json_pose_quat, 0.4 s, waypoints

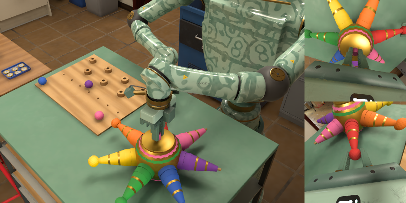R 418 -96 921, 66 53 -53, 62 -78 0, 31. L 575 25 1013, 2 -1 -100, -99 -16 -2, 16. Base. Camera 1050 468 1700, -54 -53 -65, -69 72 -2
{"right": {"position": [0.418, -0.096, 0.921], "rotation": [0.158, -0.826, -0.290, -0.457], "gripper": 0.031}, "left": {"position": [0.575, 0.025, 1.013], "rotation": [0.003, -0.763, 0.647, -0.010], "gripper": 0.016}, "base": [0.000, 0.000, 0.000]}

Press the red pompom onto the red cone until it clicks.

{"right": {"position": [0.416, -0.099, 0.921], "rotation": [0.156, -0.827, -0.289, -0.455], "gripper": 0.050}, "left": {"position": [0.573, 0.024, 1.008], "rotation": [0.001, -0.759, 0.651, -0.009], "gripper": 0.000}}
